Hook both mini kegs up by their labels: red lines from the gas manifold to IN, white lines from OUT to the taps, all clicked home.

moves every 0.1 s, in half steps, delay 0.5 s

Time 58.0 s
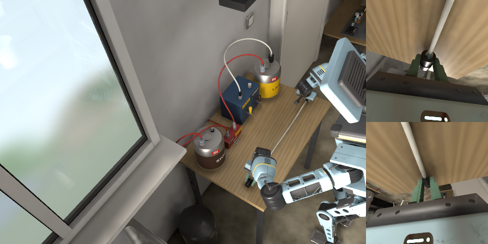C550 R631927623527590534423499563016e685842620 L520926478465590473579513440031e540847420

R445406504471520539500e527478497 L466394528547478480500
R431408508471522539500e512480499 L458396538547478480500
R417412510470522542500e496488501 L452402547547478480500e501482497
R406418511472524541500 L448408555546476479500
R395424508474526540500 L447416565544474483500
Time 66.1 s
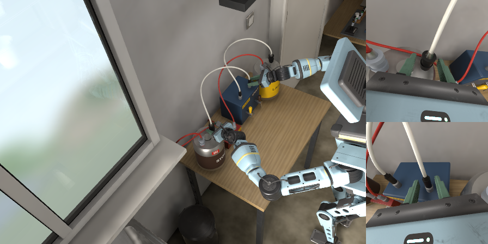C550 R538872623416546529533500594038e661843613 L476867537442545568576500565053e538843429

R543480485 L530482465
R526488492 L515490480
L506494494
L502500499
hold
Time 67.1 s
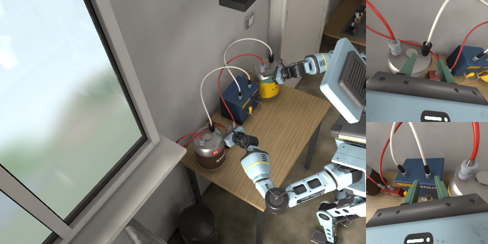C550 R557862617416546530533500594038e678839619 L489858522442544568576500565053e541839411

hold
hold
hold
hold
hold
hold
R502500499
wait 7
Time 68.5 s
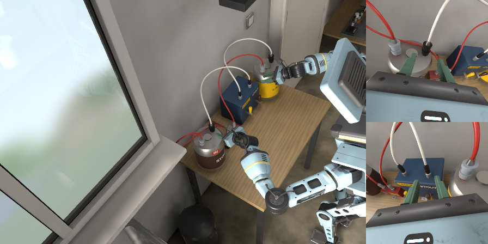C550 R557862616416546530533500594038e678839619 L489858522442544568576500565053e541839411

done
